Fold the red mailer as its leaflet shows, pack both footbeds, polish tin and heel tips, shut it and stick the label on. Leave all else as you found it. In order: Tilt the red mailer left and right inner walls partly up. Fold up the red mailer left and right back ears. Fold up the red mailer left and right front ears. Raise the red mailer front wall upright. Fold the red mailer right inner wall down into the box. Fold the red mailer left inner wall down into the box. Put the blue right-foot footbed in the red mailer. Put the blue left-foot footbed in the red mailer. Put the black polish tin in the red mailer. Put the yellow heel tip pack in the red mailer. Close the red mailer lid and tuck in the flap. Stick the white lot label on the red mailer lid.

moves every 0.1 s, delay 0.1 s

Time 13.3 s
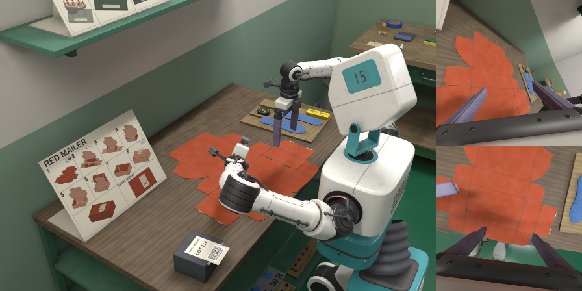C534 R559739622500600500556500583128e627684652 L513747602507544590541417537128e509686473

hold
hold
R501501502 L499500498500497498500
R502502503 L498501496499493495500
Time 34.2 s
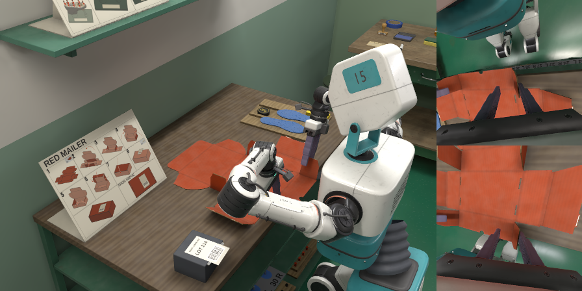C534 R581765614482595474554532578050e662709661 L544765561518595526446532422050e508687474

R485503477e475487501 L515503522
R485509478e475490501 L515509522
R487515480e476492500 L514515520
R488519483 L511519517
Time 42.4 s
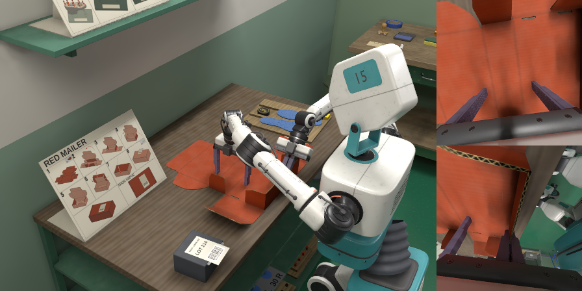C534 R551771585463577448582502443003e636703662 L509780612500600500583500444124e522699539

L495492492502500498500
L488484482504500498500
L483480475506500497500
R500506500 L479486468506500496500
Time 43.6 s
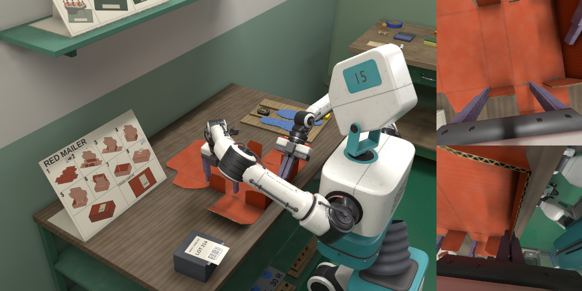C534 R551771585464577447583501444003e636703662 L500771590507599512582501443105e509689510

L505490497499500499494
L508489495
L511489493
L514490491
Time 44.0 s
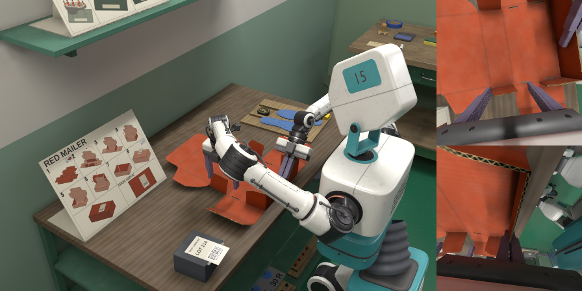C534 R552771585464577447583500445003e636704662 L501766589506599513582502443101e509687507

L517491489
L519493488e504490491
L519497488e504491492
L519500488e503494493
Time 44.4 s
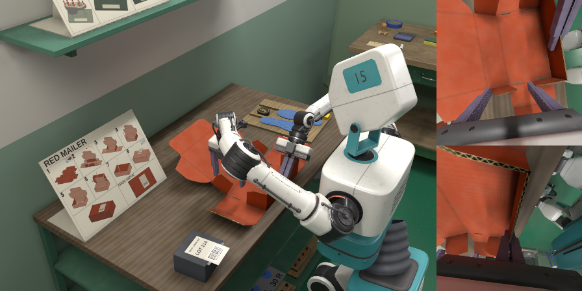C534 R552771585465577446584500445003e636704662 L507761585505599514582503443101e511683503

L518502487e501497493
L517504488e501498494
L516506489497500497495e500499495
L516508489e500499496
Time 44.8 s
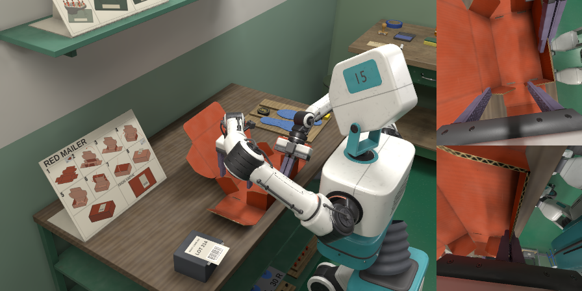C534 R552771585465577446584500445003e636704662 L513760581505599514582504443101e513679498

L515509489497500496493
L514510490
L512512491497500496495
L508514492
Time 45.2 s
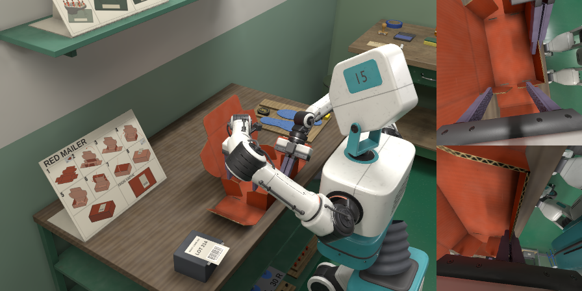C534 R552771585465577446584500445003e636704662 L518760578505599514582504443090e513677495

L503515494497500497490
L501514496
hold
hold
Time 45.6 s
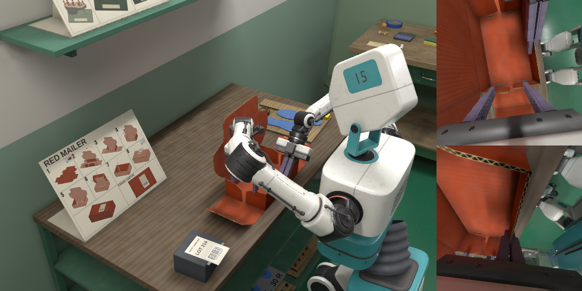C534 R551771585464577447583501444003e636704662 L520761576506599513582503443079e513678494

hold
R499502501499501499527 L500510499
R499500501 L501511500
R499499501
R500498502 L502512501
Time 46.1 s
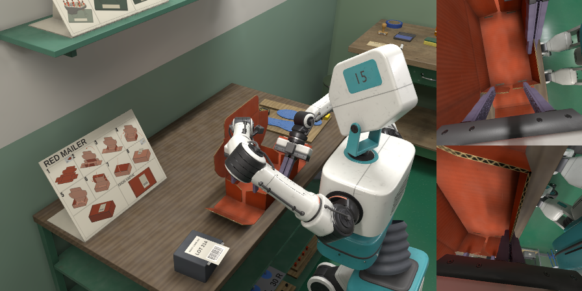C534 R551771585464577447583500444003e636704662 L520761576506599513582503443078e513678494

R503491507
R508482513 L502513501
R513472521 L502514501
R517465527501499500503 L502514501
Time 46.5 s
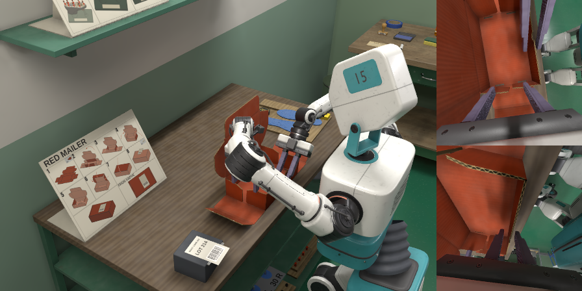C534 R553767588464576447583500444030e641704663 L520761576506599512582502443078e513678495

R518467534504492502500e531502498 L502515501
R518474538508484503505 L502515500
R517484539511477504500
R516492540514473504504
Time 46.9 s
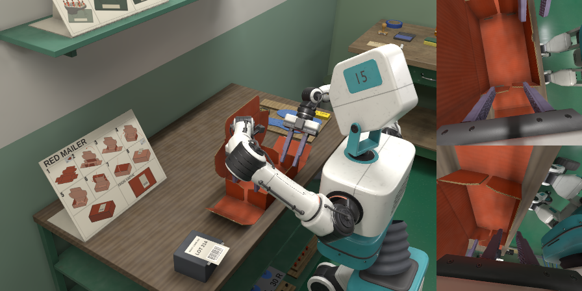C534 R561753601467579448588506453038e654706662 L521762577506599513583502444078e513678496

R515496540515471505500
R515497540515470505505
R514499540515470505500e496494499
R514501540515470505504
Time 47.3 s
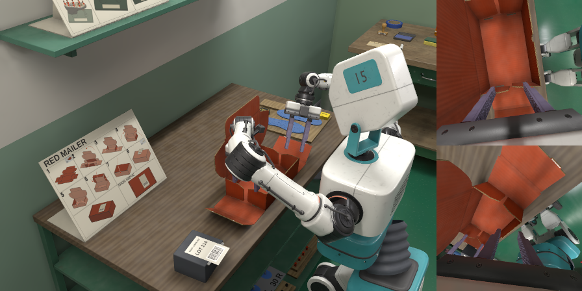C534 R569750618481587454598519495047e654706662 L521762577506599513583502444078e513678496

R513506539516470505500
R512512538515470505505
R511515538515471506500
R512518538515471506504
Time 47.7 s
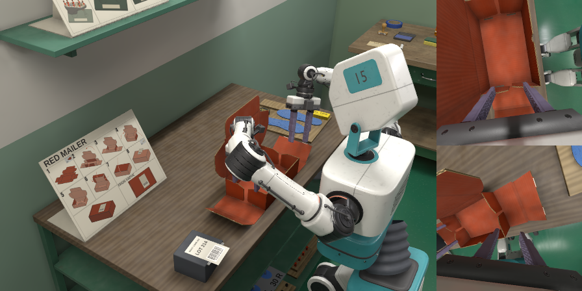C534 R575752635491594468587523543056e654706662 L521762577506599513582502444078e513678496

R511524536515472505500
R509530532513475504500
R506539521509484503500e513511499
R502544510504492502500
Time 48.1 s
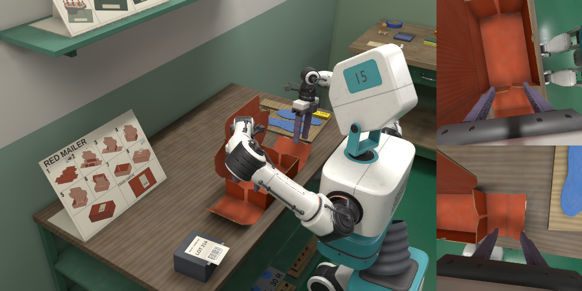C534 R580762650493599485561516578060e658711663 L521762577507599513582502444078e513678496

R500535504
R497524497
R492510490
R488500485
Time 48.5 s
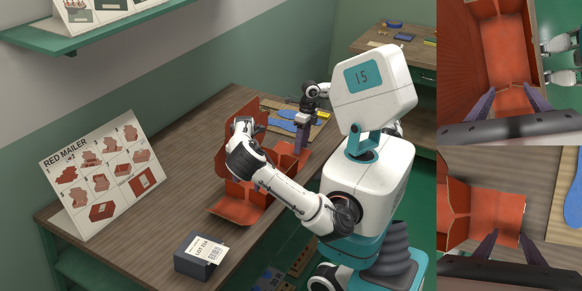C534 R582777653493599489555513583061e661715662 L521762577506599513582502443079e513678496

R488493484
R489490485499500501479
R490490487
R492493488498500501460
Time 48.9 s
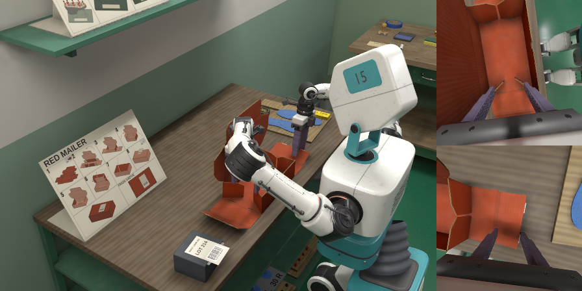C534 R579775649493599490555512583063e658713663 L521762577506599512583501444081e513678496

R495499493498501500464
R496505495498501500470
R497508498
R500511502
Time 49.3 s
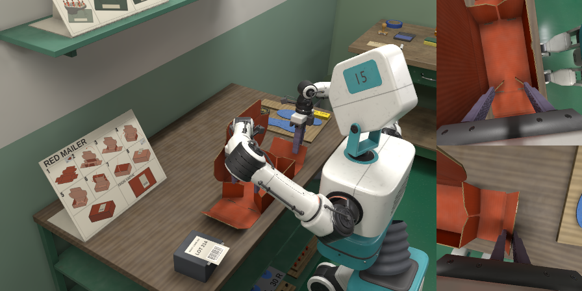C534 R576772645491599488554515583014e656712663 L521762577507599512583501444081e513678496

hold
hold
hold
R502511505
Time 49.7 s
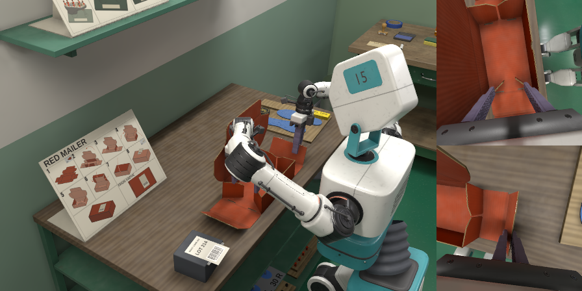C534 R576772644490598486554517582011e656712663 L521762577507599512583501444081e513678496

R502508505
R502504505
R501499503504501497500
R501493502505501496500
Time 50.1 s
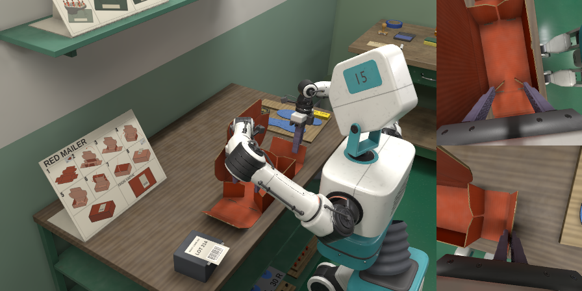C534 R575771644490598485554518582007e656712663 L521762577507599513583501444079e513678496

R500488500506501495500e487485499
R498484498507501495500 L498514496
R497483495507501495500
R495483493507500495500
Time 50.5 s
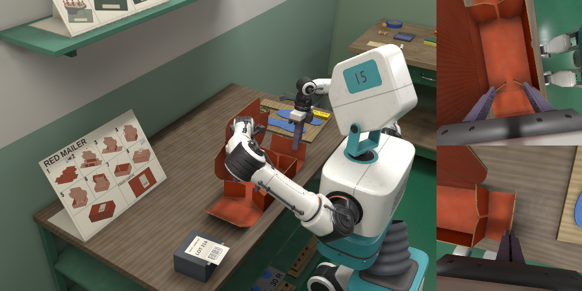C534 R575766643493599491555512583002e653708663 L522762578507599513582501443078e513678496

R493484490507500495500
R491486487506500496518
R487488482
R484491477498500501540
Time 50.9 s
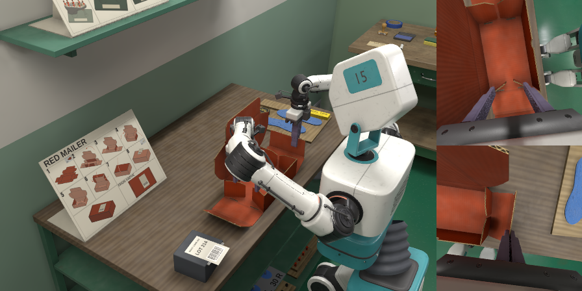C534 R573760639501600502555498583002e643701662 L522762578507599513582502443078e513678496

R482494475494500503500
R483495477493501504539
R484494478492502506500
R485494480491504508521e504500500
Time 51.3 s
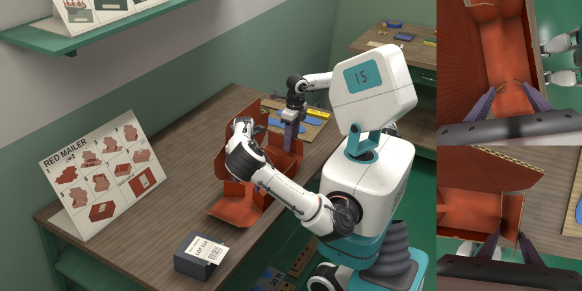C534 R566756630498600497556504583063e636698661 L521762577507599513582502443079e513678496

R485494481490507508500
R484495482489510508500
R484497484488515507500
R484499486489520505500
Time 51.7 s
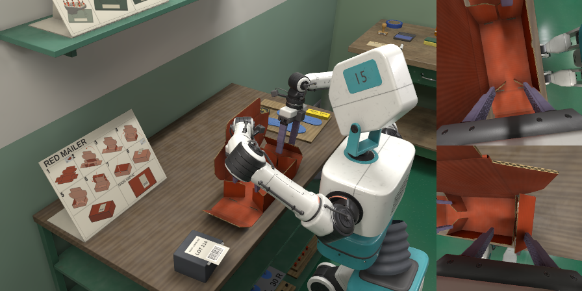C534 R560753621485598484562522575085e638699661 L521762577507599513582502443079e513678496

R485502488492525501500
R487504491494530498500e496492497
R490505497493534496500e498491497
R494504504493536494500e500492497
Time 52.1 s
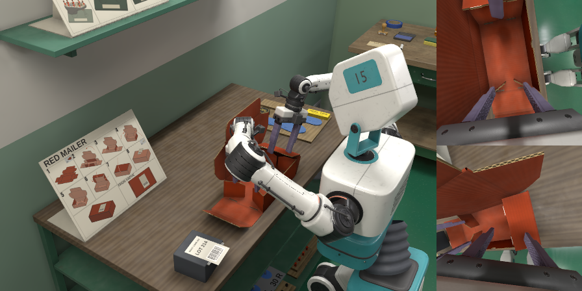C534 R554753616475595480584531545084e638698661 L521762577507599513582502443079e513678496

R497505510493538492500
R498505513493540491500
R499506515494541491500
R501506515496542491500e498490496
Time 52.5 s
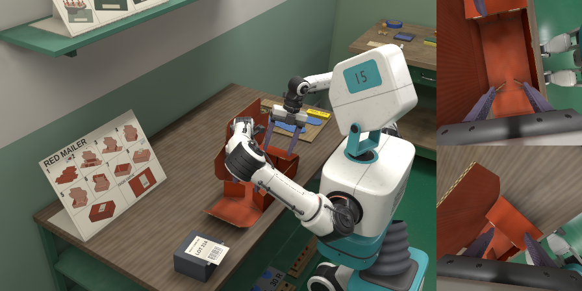C534 R552754619475596485597523489084e637695660 L521762577507599513582502443078e513678496

R504505515497543491500e499487494
R507505513498543492500e499488494
R508505511500540492500e497487493
R507505507502533493500
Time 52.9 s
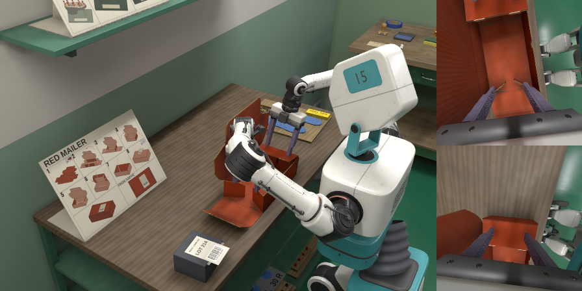C534 R554756625481598493573509433085e636691657 L521762577507599513582502443078e513678496

R503503504502520496500
hold
R499502501
hold
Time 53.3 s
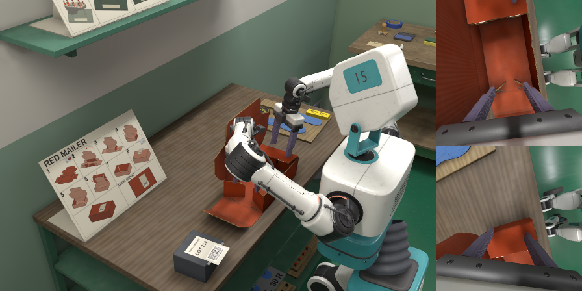C534 R557757627487599500549506413085e635687655 L521762577507599513582502443079e513678496

R498502501500500500500
R497503500500502498500 L499513496
R495505499501505497500 L498513495
R493506498502506496500 L496513493
R492506498501506496500 L495513491
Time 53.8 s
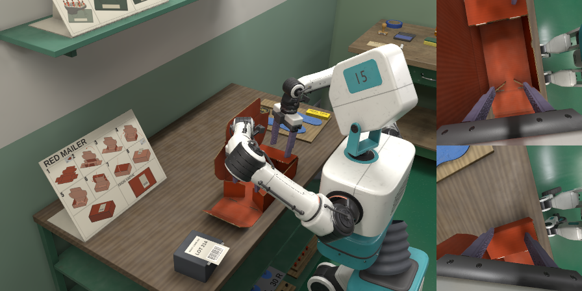C534 R556758627490599500546505411085e632686655 L521762577507599513582502443079e513678495

R493506498501506496500 L496514491
R493505499501506497500 L497514492
R495505499501504498500
L498514494
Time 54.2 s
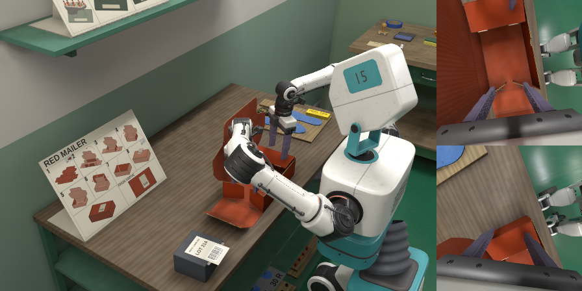C534 R554759626496600502538503407084e625685652 L520762576507599514582502443078e512679493

hold
hold
hold
R493500500504495504500 L499514497
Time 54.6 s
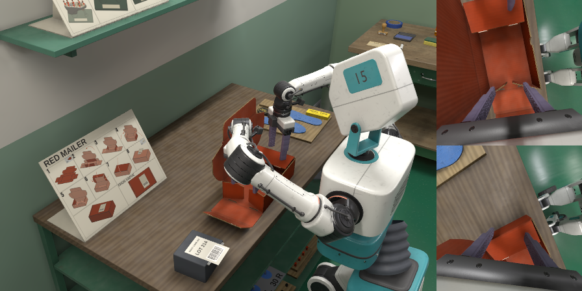C534 R554759626497600503536504407084e624685652 L520762575507599514582502443078e512679493

R489499500506492506500 L500514498
R491501499502492502500
R496505499496493496500
R498507499495496494500
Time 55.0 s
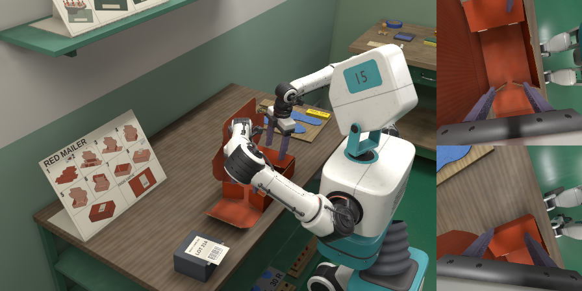C534 R551759625493600506544509411084e624684651 L520762575507599513582502443078e512678494

R498507499497498496500
R498508499500498500500
R498509499502497502500
R499510499505496506500
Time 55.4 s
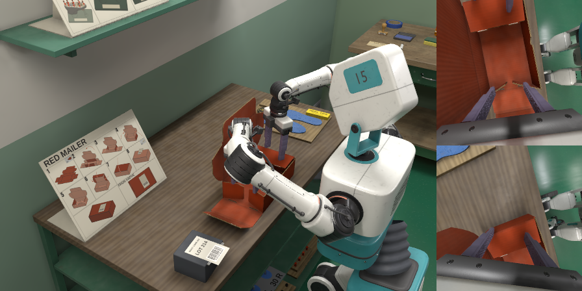C534 R551759625497600503547504412084e622685652 L520762575507599513582502443078e512678494

R499512500508494509500
R500512501509492509500e512496501
R500511501508491508500
R501510502507489506500
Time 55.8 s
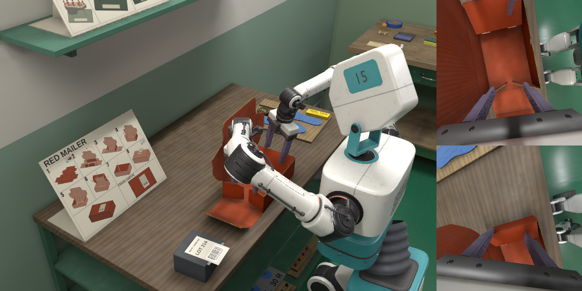C534 R551761625484598514551521417084e626683652 L520762575507599513582502443078e512678494

R502510502507488503500
R503509502506488501500
R503509502504488499500
R503509503503489497500
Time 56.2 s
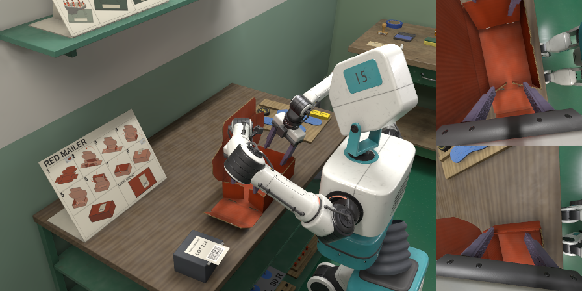C534 R551763626473594523560535428085e629683652 L520762575507599513582502443078e512678494

R503509503503489496500
R504510503503490496500
R504511503502492496500
R505513503501493495500
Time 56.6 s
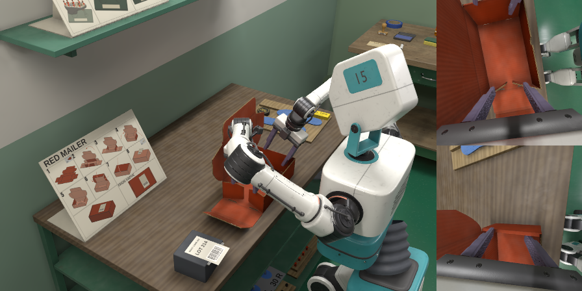C534 R552764626470592524569538439085e631684653 L520762575507599513582502443078e512678494

R505515503501494494500
R506518503501495494500
R507519503500495493500
R507520503
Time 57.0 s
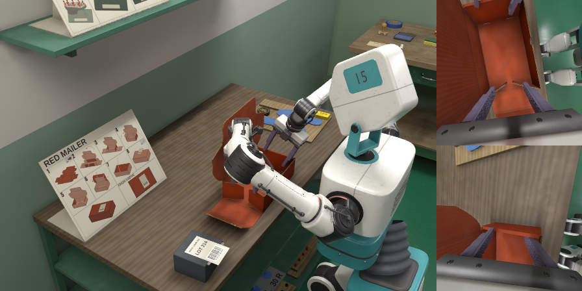C534 R551765626469592523572539443086e631685654 L520762575507599513583502444078e512678494

R507521503
R507521503
hold
R508521503
